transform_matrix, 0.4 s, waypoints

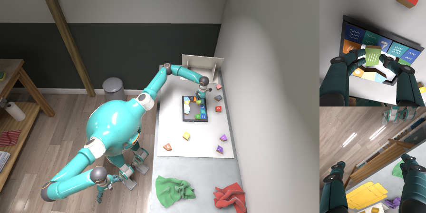R 333 -341 260, 0 0 -100, 0 100 0, 126, tips 0 -75 146, 12 74 147, -12 74 147. L 338 587 81, 0 1 -100, 80 -60 -1, 28, tips 0 23 145, 12 -22 146, -12 -22 146. Base. Camera 756 -408 1412, -39 46 -80, 78 62 -2
right matrix: -1.000 0.001 -0.004 0.333 0.000 1.000 0.000 -0.341 0.004 0.000 -1.000 0.260; gripper: 0.126; thumb: 0.000 -0.075 0.146; index: 0.012 0.074 0.147; middle: -0.012 0.074 0.147
left matrix: 0.600 0.800 -0.003 0.338 0.800 -0.600 0.006 0.587 0.003 -0.006 -1.000 0.081; gripper: 0.028; thumb: 0.000 0.023 0.145; index: 0.012 -0.022 0.146; middle: -0.012 -0.022 0.146
base: 0.000 0.000 0.000

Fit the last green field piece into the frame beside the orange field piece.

right matrix: -1.000 0.000 -0.005 0.333 0.000 1.000 0.000 -0.341 0.005 0.000 -1.000 0.260
left matrix: 0.805 0.593 0.001 0.316 0.593 -0.805 0.005 0.592 0.004 -0.003 -1.000 0.071; gripper: 0.013; thumb: 0.000 0.004 0.138; index: 0.012 -0.008 0.141; middle: -0.012 -0.008 0.141
